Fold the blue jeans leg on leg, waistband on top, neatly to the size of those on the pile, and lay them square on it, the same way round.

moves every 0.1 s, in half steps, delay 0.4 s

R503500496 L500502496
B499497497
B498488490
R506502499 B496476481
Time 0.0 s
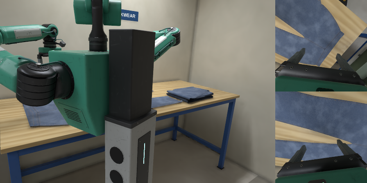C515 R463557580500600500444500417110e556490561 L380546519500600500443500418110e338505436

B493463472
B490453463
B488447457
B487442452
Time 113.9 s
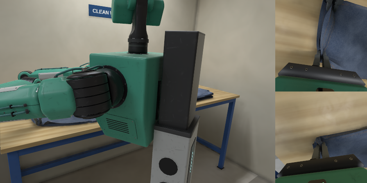C515 R355609512518598493581489557007e436548534 L375609481500598519582489557008e370554377

hold
hold
hold
hold
R502502499
hold
hold
hold
R502500499
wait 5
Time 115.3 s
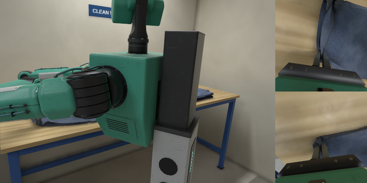C515 R355609512518598493581489557007e436548534 L375609481500598519582489557008e370554377

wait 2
R501500497500500500505
hold
R502502499500500500497
hold
R502502499500500500497
hold
R501502497500500500503
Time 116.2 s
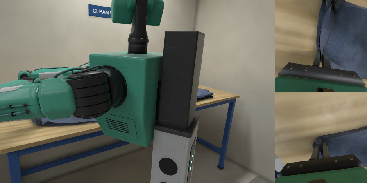C515 R355609512518598493582489557012e436548534 L375609481500598519582489557008e370554377

hold
hold
hold
hold
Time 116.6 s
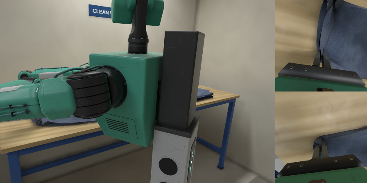C515 R355609512518598493581489557006e436548534 L375609481500598519582489557008e370554377

R502502499
hold
hold
R502502499502500499495
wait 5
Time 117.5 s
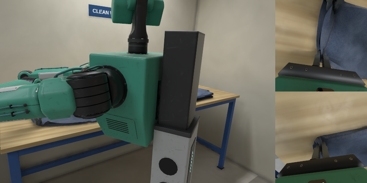C515 R355609512518598493581489557006e436548534 L375609481500598519582489557008e370554377

R501504502 L505506497
R502502504498500501500 L505502497500500500500
R505496504 L508498498
R507490505499500503500 L509492500498500501500
R509482504 L512484501
R510476506499502503500 L513478503498500501500
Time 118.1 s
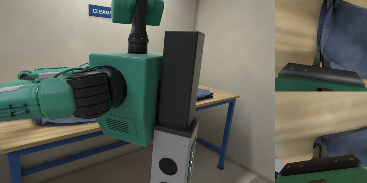C515 R355609512518598493581489557005e436548534 L375608481500598519582489557007e370554377

R511470508499502503500 L515472503497500504500
R514466511497500504500 L518466504
R517460511498500505500 L521462510497500504500
R522456516498500505500 L522460511497502504500
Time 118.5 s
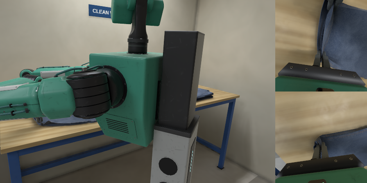C515 R356606513517598492582491557005e437548537 L377605482499598519582490557006e370553378

R525454518497500504500 L527458513496500505500
R528454519496500505500e526478538 L529454517496500505500
R529454521497500506500 L532456517496500505500
R531454520497500506500 L533456517496500505500
